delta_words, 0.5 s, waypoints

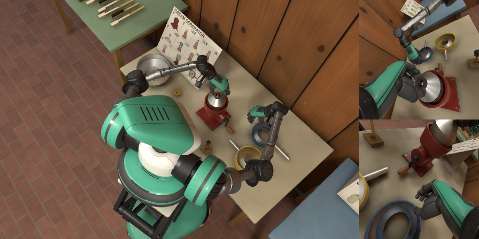R 427 1430 705, 13 98 -11, -80 17 57, 21, tips 15 29 124, 21 65 126, 4 65 125, -13 66 122, -28 68 109. L 209 1277 788, 1 100 0, -93 1 36, 32, tips 15 -24 124, 21 -71 126, 3 -70 125, -12 -64 122, -27 -66 109. Base. Camera 1502, 1 89 45, 100 -1 0

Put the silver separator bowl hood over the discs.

R right 0 open 1t500500500i500500500m500500500r500500500l500500500 L down 21 tipaway 0 close 15t502478494i499516496m501508498r500500500l500500500 B500500500
